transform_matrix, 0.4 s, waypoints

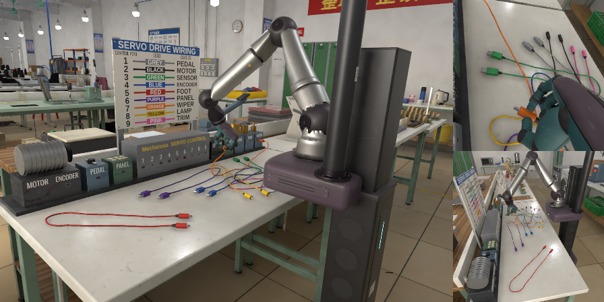R 490 -63 82, 28 -1 -96, -61 -77 -17, 2, tips 18 34 106, 19 58 108, 7 45 63, -10 43 56, -22 42 51. Base. Camera -344 893 403, 63 -74 -25, -75 -66 4
matrix: 0.739 -0.612 0.282 0.490 -0.636 -0.772 -0.007 -0.063 0.222 -0.174 -0.959 0.082; gripper: 0.002; thumb: 0.018 0.034 0.106; index: 0.019 0.058 0.108; middle: 0.007 0.045 0.063; ring: -0.010 0.043 0.056; little: -0.022 0.042 0.051
base: 0.000 0.000 0.000

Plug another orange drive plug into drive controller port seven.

matrix: 0.952 -0.147 0.270 0.486 -0.228 -0.928 0.296 0.011 0.206 -0.343 -0.916 0.064; gripper: 0.000; thumb: 0.019 0.042 0.102; index: 0.021 0.048 0.103; middle: 0.007 0.044 0.063; ring: -0.011 0.043 0.056; little: -0.021 0.042 0.051
